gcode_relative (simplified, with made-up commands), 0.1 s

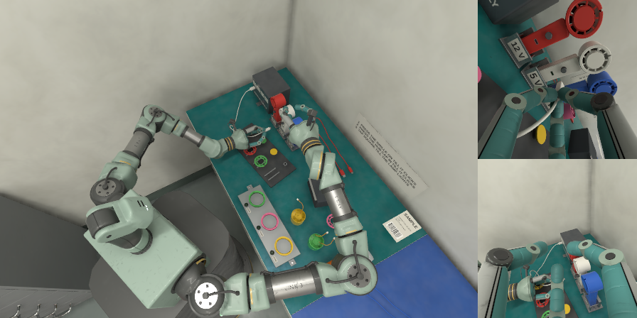R 621 -62 391, 57 80 -19, 55 -54 -63, 30, tips 0 -23 146, 20 12 147, -20 11 146. L 655 86 96, 90 -41 -14, 17 5 98, 3, tips 0 10 145, 7 -4 144, -8 -6 145. Base. Camera 127 -326 1116, 31 35 -88, 64 -76 -8

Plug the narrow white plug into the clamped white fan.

T1 G91 G1 X0.3 Y-0.3 Z-0.2 A0.0 B0.0 C0.0 S29.1
T2 G91 G1 X6.4 Y-3.2 Z-4.6 A0.2 B-0.1 C-0.2 S0.0
